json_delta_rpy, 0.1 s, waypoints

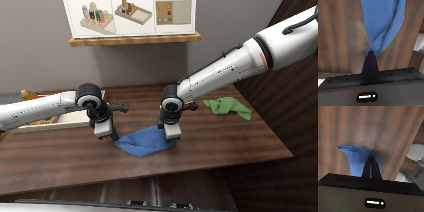R 381 -21 814, 0 1 -100, -97 -22 0, 4. L 375 213 814, 0 -1 -100, -94 -34 0, 0. Base. Head 3 49. Camera 147 4 1303, 66 3 -75, 5 -100 0

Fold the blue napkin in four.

{"right": {"position": {"x": 0.1, "y": -0.8, "z": -2.1}, "rotation": {"roll": -0.8, "pitch": -0.1, "yaw": 0.3}, "grip": 0.00}, "left": {"position": {"x": -0.5, "y": 1.0, "z": -3.1}, "rotation": {"roll": 0.1, "pitch": -0.1, "yaw": 0.2}}, "base": {"forward": -0.1, "left": -0.4, "turn_left": 0.0}, "head": {"pan": -0.1, "tilt": -0.1}}
